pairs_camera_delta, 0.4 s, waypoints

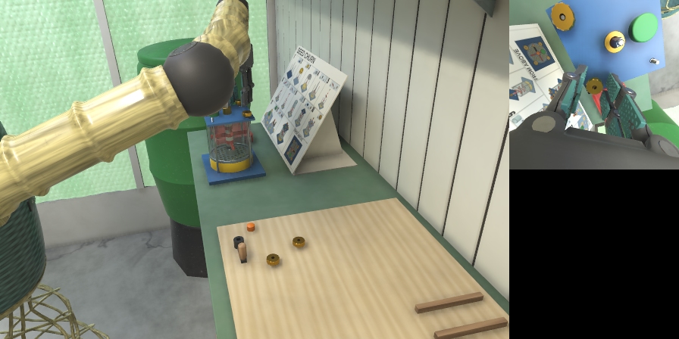R -43 -205 1154, 6 88 47, -90 -16 41, 32. Base. Camera 555, -6 -88 -47

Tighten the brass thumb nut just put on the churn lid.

position x=+0 y=+1 z=+1 rotation rx=-0.1 ry=-1.5 rz=-0.8 grip=-15 | base forward=+0 left=+0 turn_left=+0.0
